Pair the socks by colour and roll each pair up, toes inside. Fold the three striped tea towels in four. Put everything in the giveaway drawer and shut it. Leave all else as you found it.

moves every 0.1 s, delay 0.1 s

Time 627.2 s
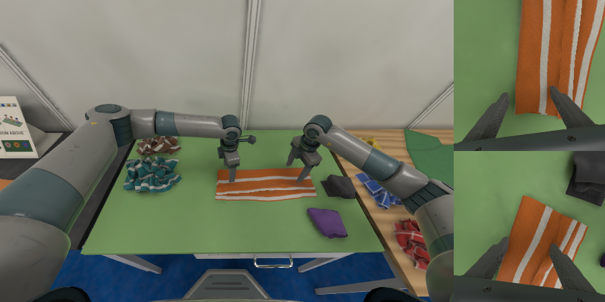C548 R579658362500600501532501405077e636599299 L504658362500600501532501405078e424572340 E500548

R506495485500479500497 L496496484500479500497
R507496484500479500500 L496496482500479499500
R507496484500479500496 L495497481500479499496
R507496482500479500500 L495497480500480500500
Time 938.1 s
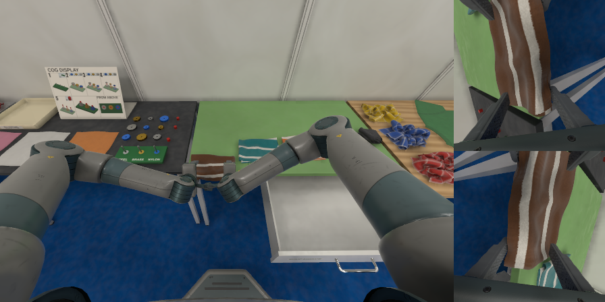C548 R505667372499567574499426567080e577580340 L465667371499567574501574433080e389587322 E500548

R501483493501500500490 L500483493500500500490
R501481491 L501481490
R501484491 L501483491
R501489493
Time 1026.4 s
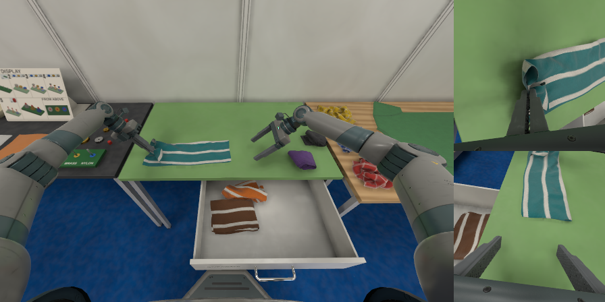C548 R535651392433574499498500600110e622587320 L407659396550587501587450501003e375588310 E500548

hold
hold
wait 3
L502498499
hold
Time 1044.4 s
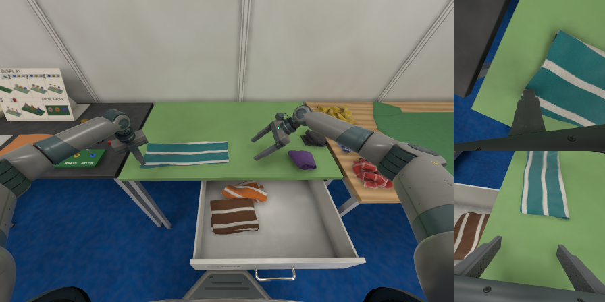C548 R535651392433574499498500600110e622587320 L398665380500600500580500560000e365584302 E500548

L499487498
L500484499500501499515
L502482500499506499500
L505480502499512500516
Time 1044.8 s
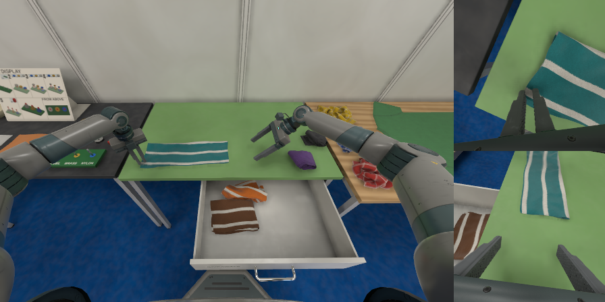C548 R535651392433574499498500600110e622587320 L398661380500600500581500558015e364582302 E500548

L510478505500517500500
L516476508500519500515
L522474511500520500500
L527472514500520500515
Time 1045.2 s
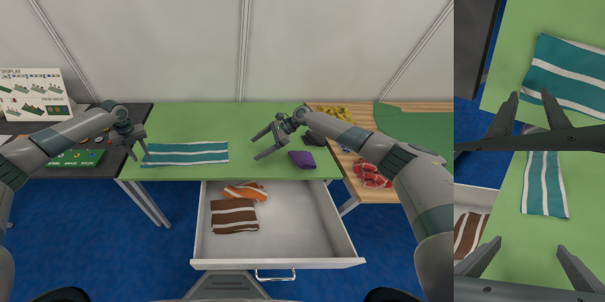C548 R535651392433574499498500600110e622587320 L402654382501600500591500541045e366580305 E500548

L531471517500520501500
L532471517500519501500
L525478513500514500500
L514486507500508500500
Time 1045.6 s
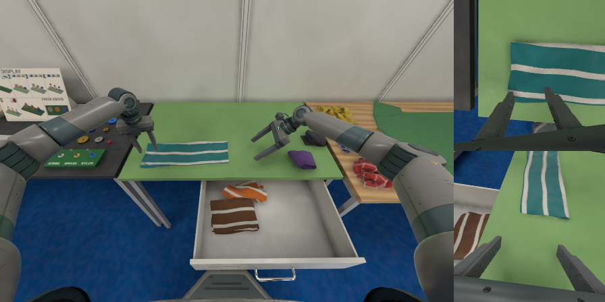C548 R535651392433574499498500600110e622587320 L412645388500600500598500522060e372577312 E500548

Le505495506
hold
hold
hold
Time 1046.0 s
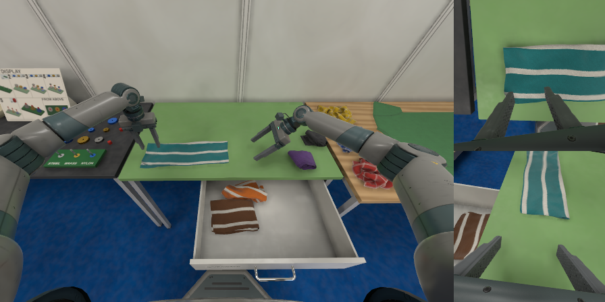C548 R535651392433574499498500600110e622587320 L413644388500600500598500519060e372575313 E500548

L501499499
R501498498500500499490
R505494494501500493500e503486504
R511489488501500486487e507473506
R516485483501500481500
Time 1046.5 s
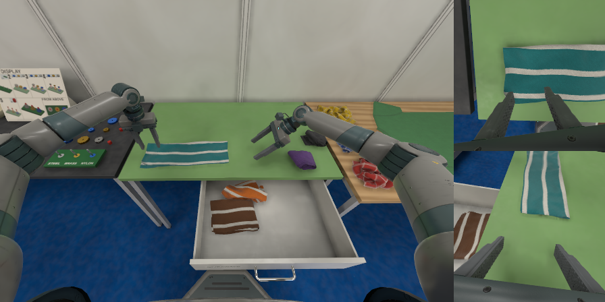C548 R535651391436577499498500600090e624583320 L413644388500600500598500519060e372575313 E500548

R519484480500500479490
R520485477500500478500
R521486476500500478490
R522488475500500478500
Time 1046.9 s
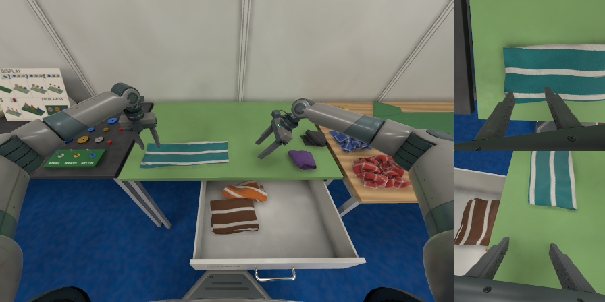C548 R541646385455589500498500600070e627572321 L413644388500600500598500519060e372575313 E500548

R523489474500500478490
R523491472500500478500
R524492471500500477490
R524494470500500477500
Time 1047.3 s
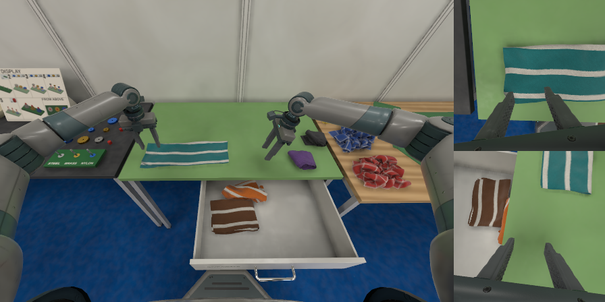C548 R548643377477597500498499600050e628565322 L413644388500600500598500519060e372575313 E500548

R524495469500500479494e494481507
R524498467497500485500
R523500464495500491493
R524502460493500496500
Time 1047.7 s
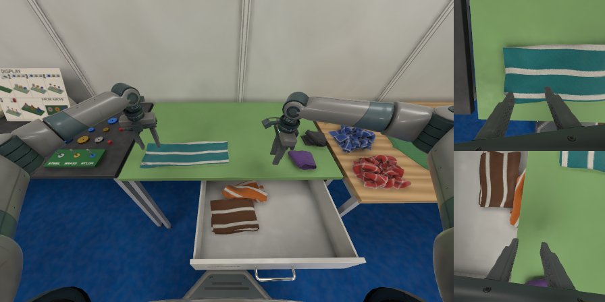C548 R556642367498600499499500600037e629560322 L413644388500600500598500519060e373575313 E500548

R525504457492499498494
R526506453492499500500
R527508451491500500494
R527510449491500500500
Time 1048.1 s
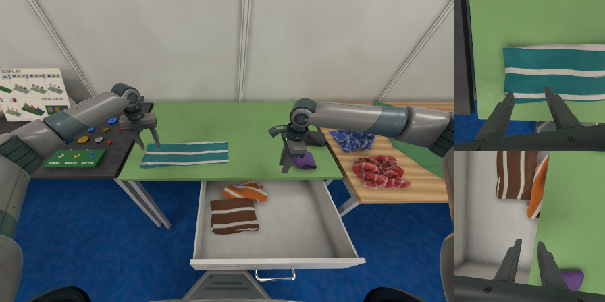C548 R564644354500600492498508600025e637561315 L413644389500600500598500519060e372575313 E500548

R527511448491500500494e525503474
R527513447492500500500
R527514447492500500493
R526515447492500500500
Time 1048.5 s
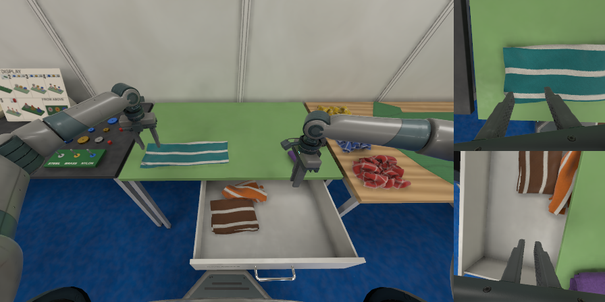C548 R573647338500598483498517598012e645562306 L413644389500600500598500519060e372575313 E500548

R525516448492500500496
R523516449492500500500
R521517451492500500494
R518518453491500500500
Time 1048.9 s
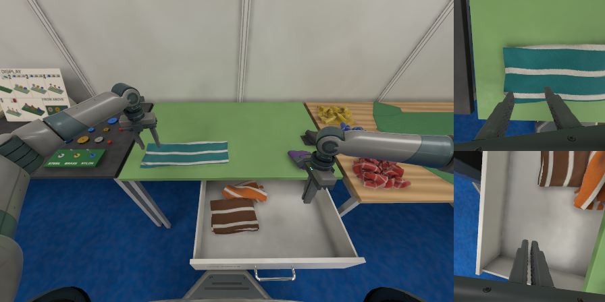C548 R580653322500597475498525597000e652565297 L413644389500600500598500519060e372575313 E500548

R515519456492500500500
R512520460493500499500e507507487
R510522463495500499500e506507488
R508526464496500500500
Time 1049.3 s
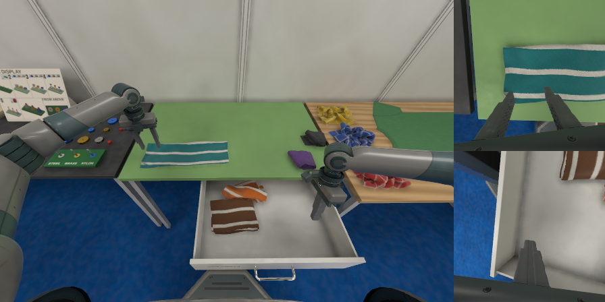C548 R585659309501594466498534594000e655567291 L413644389500600500598500519060e372575314 E500548

R508530466496500500500
R508535467
R507537469497500500500
R505540470497500500500
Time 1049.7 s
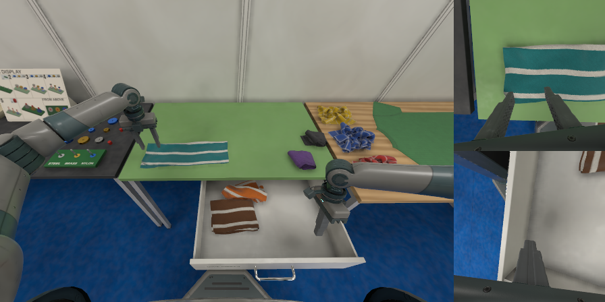C548 R588669298501593463498537593000e656572287 L413644389500600500598500519060e372575314 E500548

R503539473497500500500
R501528480
R501515488
hold
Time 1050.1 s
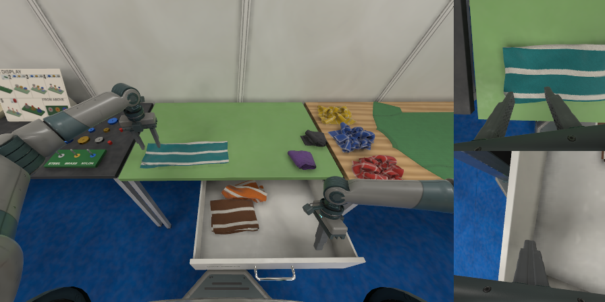C548 R589681290501591460498540591000e655577286 L413644389500600500598500519060e372575314 E500548

hold
hold
hold
hold
R500500500
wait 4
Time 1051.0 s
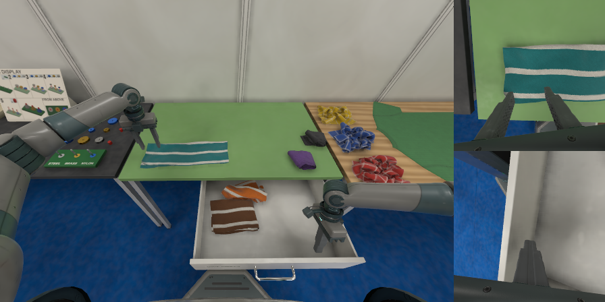C548 R589682290501592460498540591000e655577286 L413644389500600500598500519060e372575314 E500548

R500499497
R500499495
R501500493
R501500492499500500500
R500500491
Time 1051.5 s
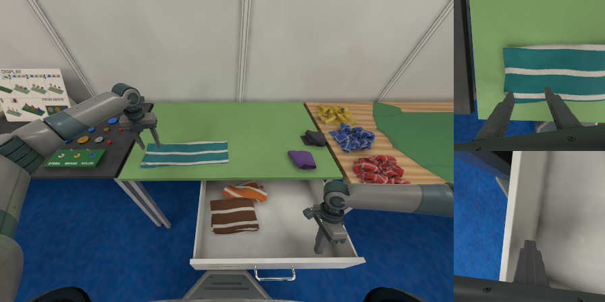C548 R590682288501591460498540591000e656577285 L413644389500600500598500519060e372575314 E500548

R500499491
R500499491
R500499491
R499499491
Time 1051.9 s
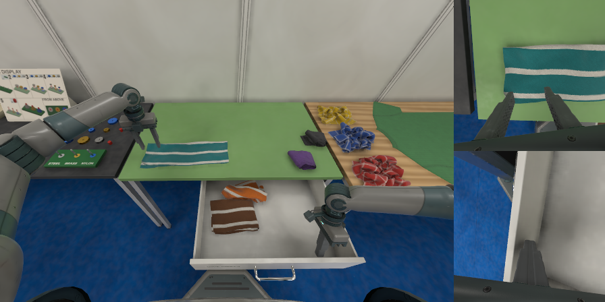C548 R590682286501591459498541591000e656577284 L413644389500600500598500519060e372575314 E500548

R499499491
R500499491499500500500
R500499488
R500499486
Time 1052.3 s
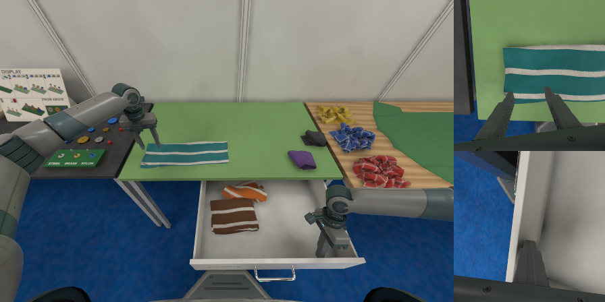C548 R590682285501592460499540592000e657577283 L413645389500600499598500519060e372575313 E500548

R499499483
R499499482e500500501
R499499482497500500500
R500499483
